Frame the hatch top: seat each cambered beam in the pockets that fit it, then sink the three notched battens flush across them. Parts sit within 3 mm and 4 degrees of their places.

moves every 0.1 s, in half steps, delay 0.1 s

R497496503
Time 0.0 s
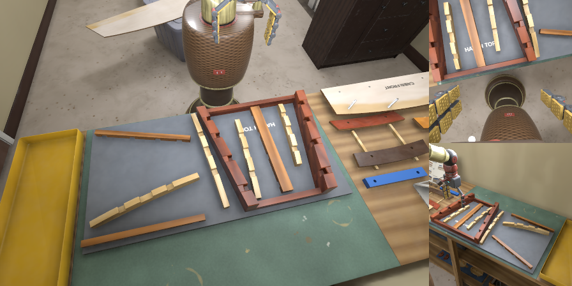C560 R521597388500600499400500495132e508486485

B502497500
R499498503 B509488500
B517475500
B525464499
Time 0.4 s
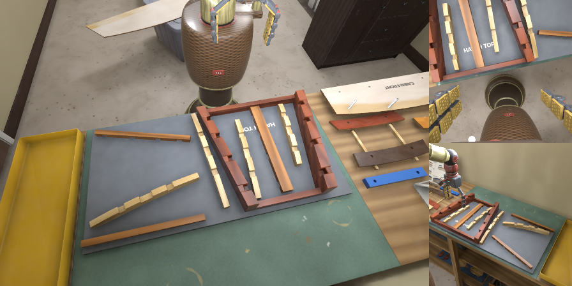C560 R519596387500600499400499495132e506486483

B530456499
B534452499
B535451499
B533453499
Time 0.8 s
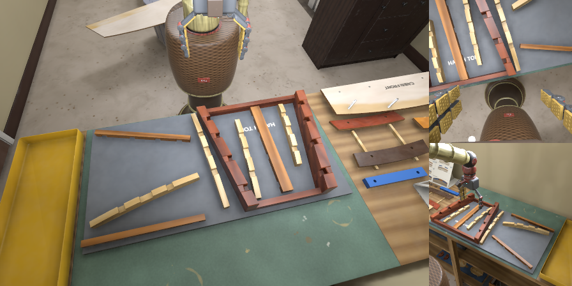C560 R499597371500600500400500496132e489486470

B529459500
B522468500
B515479500
B506491500
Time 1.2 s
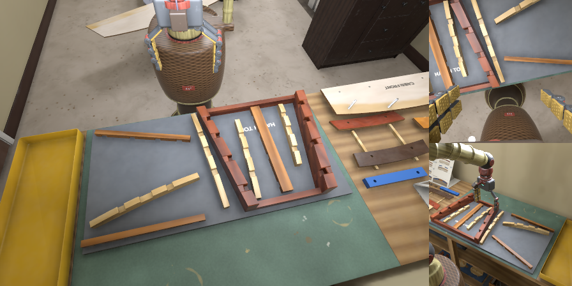C560 R482597359501600500400501496132e470486457

hold
hold
hold
hold
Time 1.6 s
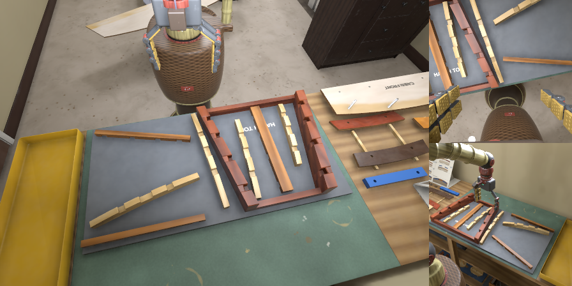C560 R484596360500600499400500496132e469486457

hold
hold
hold
hold
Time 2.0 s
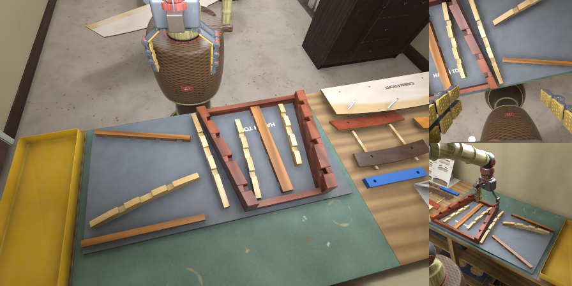C560 R483597359500600499400500496132e470486456

hold
R509498501500500500460
R521498498500498500460
R544500497500496500460
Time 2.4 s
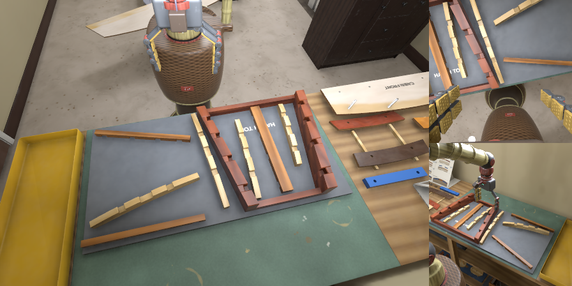C560 R485597359500600499400500496132e470486456

R565504495500496500500
R581508493499496498500
R589514490499494498460
R589522491499494498460
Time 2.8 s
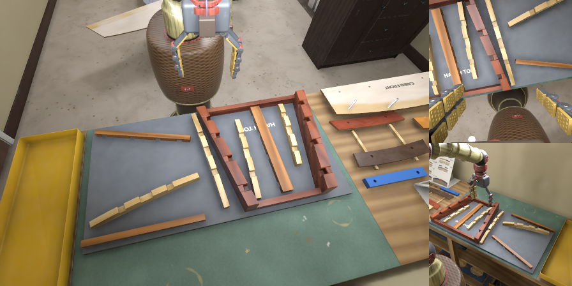C560 R500599357499600499400499492117e473487452

R589526491499494498460
R589532491499494498460
R591538489499494498461
R589546490498494496500
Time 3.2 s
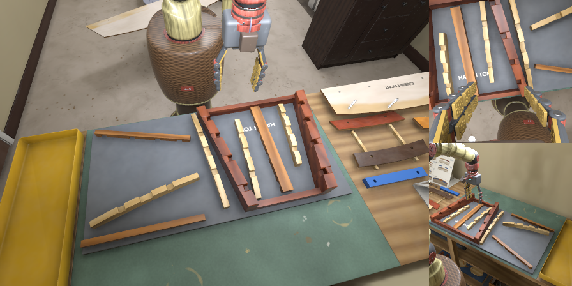C560 R520606355499600500401499488081e480490444

R587550490498496496500
R585552491499496498500
R583556492499494498500
R581560491498494496500
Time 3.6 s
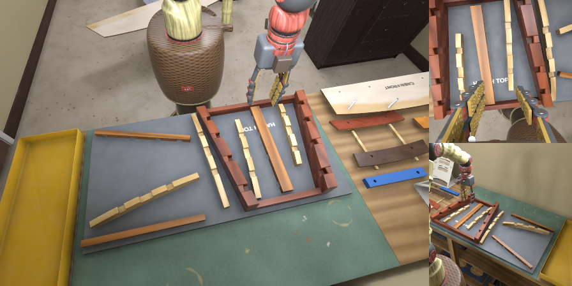C560 R539617353499600500401499484056e491495434

R579564491498494496500
R574566491
R572568492499496498500
R570568491499496498500
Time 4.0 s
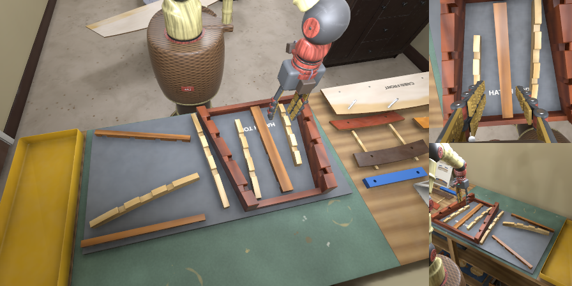C560 R556632351499600500402499481056e502504425

R564566493499496498500
R546550496
R527530498497498497500
R510508498
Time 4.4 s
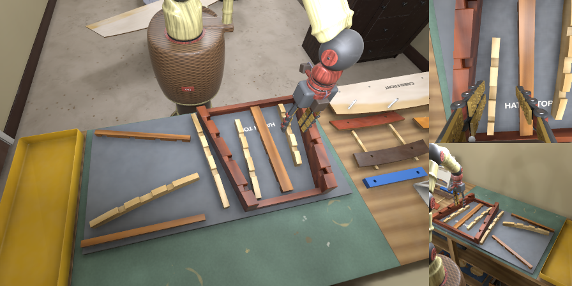C560 R569645349499600500402499479056e513514418

hold
R496496502
hold
hold
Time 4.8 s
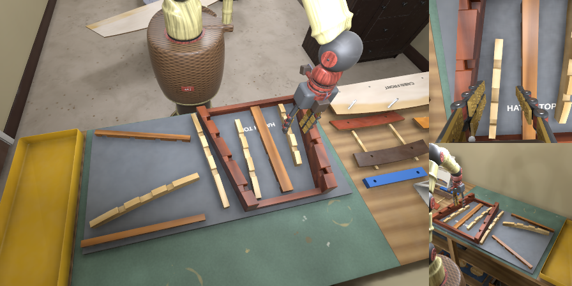C560 R569645349500600499402500478056e514515417

hold
R496494502
hold
R497494503
R497494503
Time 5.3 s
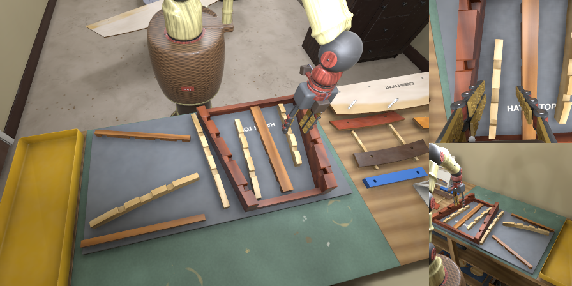C560 R569645349500600499402500478056e514515417

hold
hold
R482496499
R464498496
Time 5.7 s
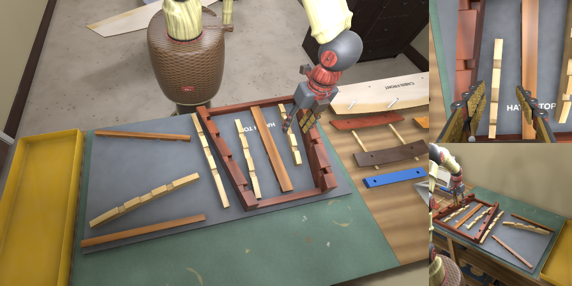C560 R569645349500600499402500478056e514515418

R438500491502500499500
R422504489
R429518490
R450532495
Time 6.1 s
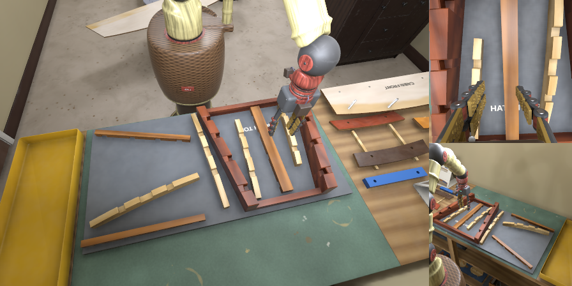C560 R556646347501600500402501478056e508513417

R476544499
R494550500
R500550500
R498546501500498500468
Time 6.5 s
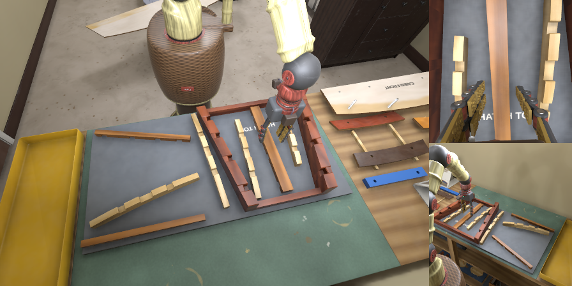C560 R551657346500600500402500478056e507516413

R497534503
R497520503
hold
hold
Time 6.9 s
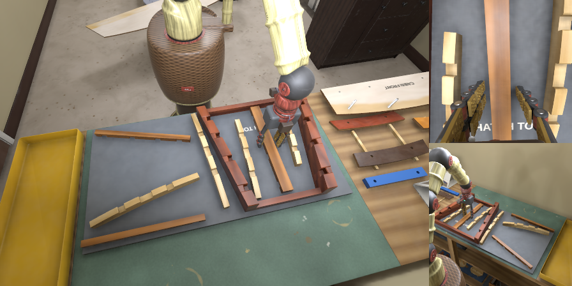C560 R551664346500600500403500477056e509520410

hold
hold
hold
hold
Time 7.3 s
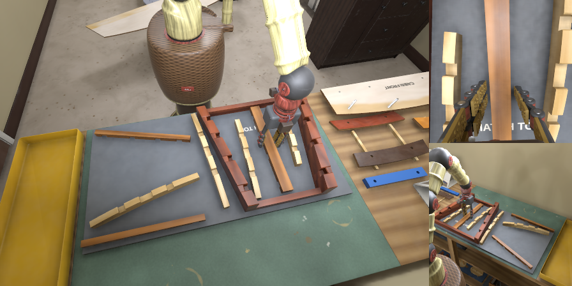C560 R551664346500600500403500477042e509520410

hold
hold
hold
hold
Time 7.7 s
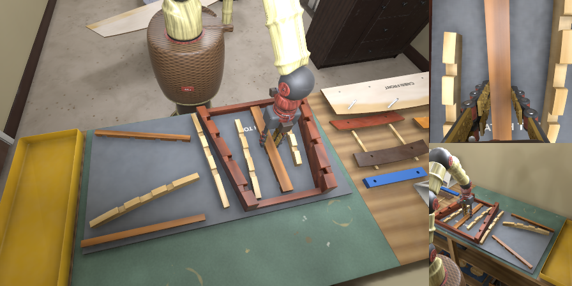C560 R551664346500600500403500477035e509520410

R499480503
R496460502
R492430501498502501500
R483412501500506500500
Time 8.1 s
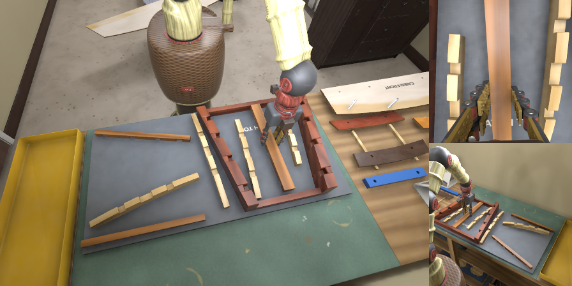C560 R551659346500600500403500477035e508518411

R459414491500514500500
R430432481500524500500
R405460474500532500500
R395482470500536500500
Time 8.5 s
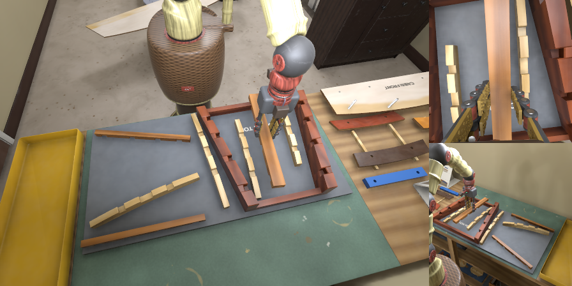C560 R541643343501600499400501491035e501510417

R388496470501536502500
R390496469501538502500
R391494471500538500500
R389496472498538501500
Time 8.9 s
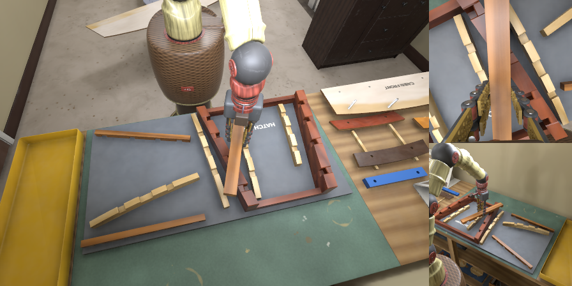C560 R518643336501600500402501519035e490508415

R388496470499538503500
R390496469501538502500
R389496468501538502500
R389496468498536501500
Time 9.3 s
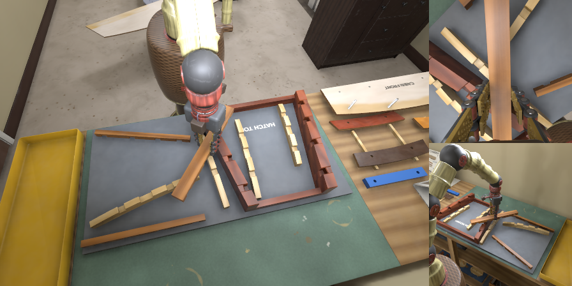C560 R494643329501600500411501545035e479508412

R388496470498536501500
R389496472499538503500
R390500469499538503500
R396510469501536502500
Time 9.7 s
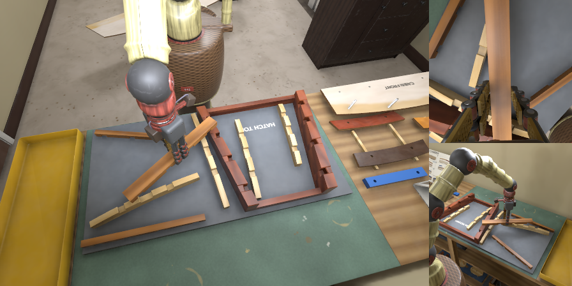C560 R470643322501600500427501568035e469510408

R415530477500528500500
R437552485498520501500
R467566494499512503500
R490570497
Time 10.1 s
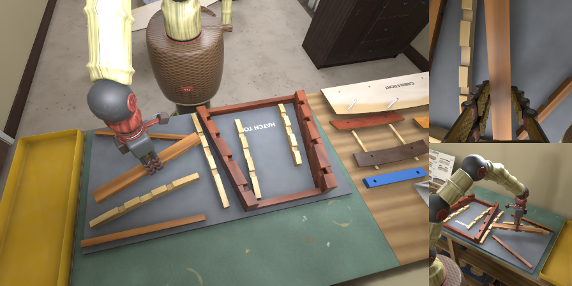C560 R453653317501600500442501582035e459518400

R503556501
R503538503
R502520504
R502512504
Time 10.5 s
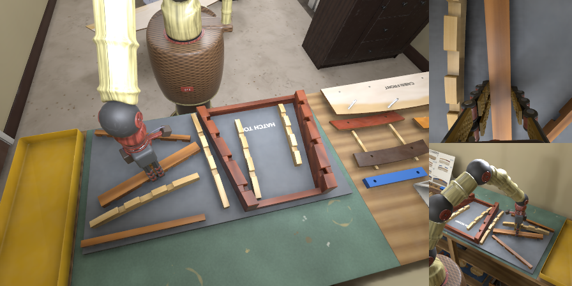C560 R453663317500600500442500582035e459522396

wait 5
R501498502
hold
hold
R499496503
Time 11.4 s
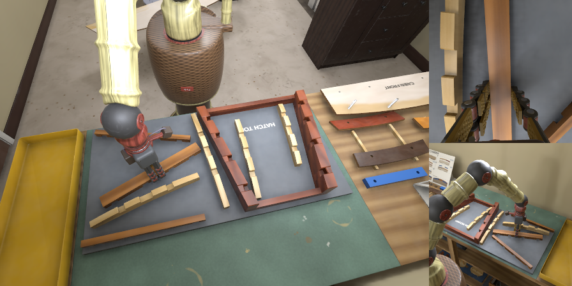C560 R454664317501600500442500582035e459523395

hold
hold
hold
R501496502500500500513
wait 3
R499498503
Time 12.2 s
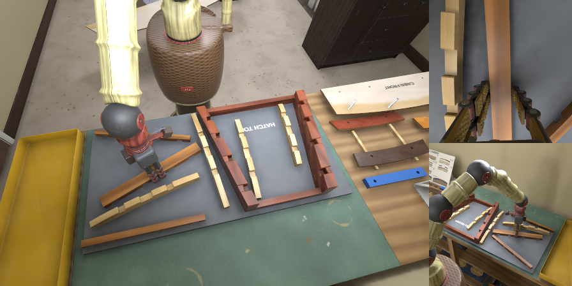C560 R454664317501600500442500582045e459523395

hold
R499492503
R501476502
R503456503
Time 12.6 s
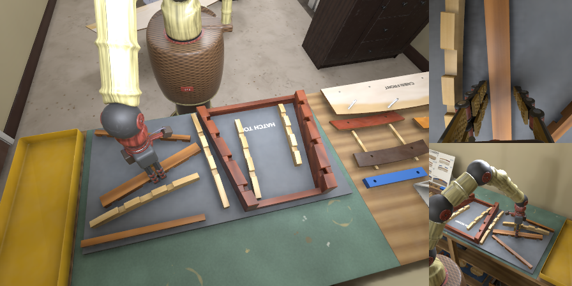C560 R454663317501600500442500582048e459523395

R514430507500496500500
R531418513500492500490
R559424523500484500500
R582446531500478500500
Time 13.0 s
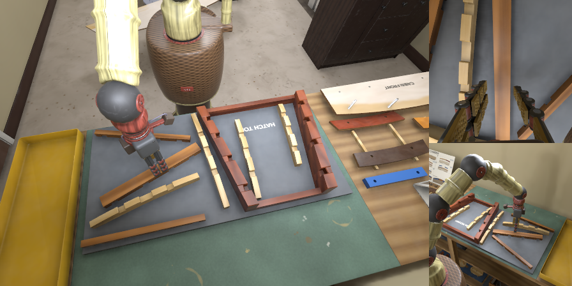C560 R458649318501600499439501579048e461516402

R598470533500474500500
R605490535502474499500
R606498537502474499500
R605498539501472497500
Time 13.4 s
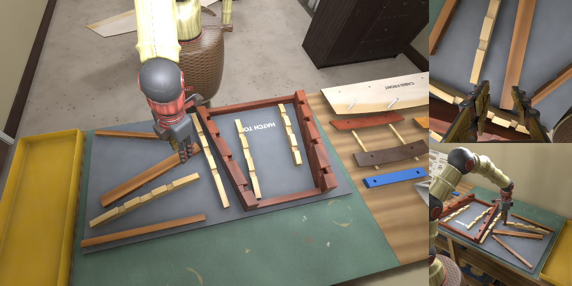C560 R483644327500600500423500564038e473509410

R603496540499472498500
R602498538499472498500
R604498537499472498500
R604498537501474497500
